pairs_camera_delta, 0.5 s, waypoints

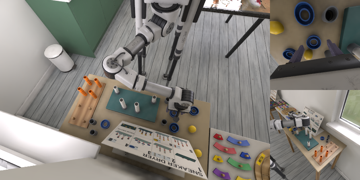R 247 134 768, 5 44 90, -98 -15 13, 79. Base. Camera 815, -6 -43 -90

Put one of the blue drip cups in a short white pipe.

position x=+9 y=-1 z=-1 rotation rx=+0.1 ry=+0.0 rz=+0.0 grip=+1 | base forward=+0 left=+0 turn_left=+0.0
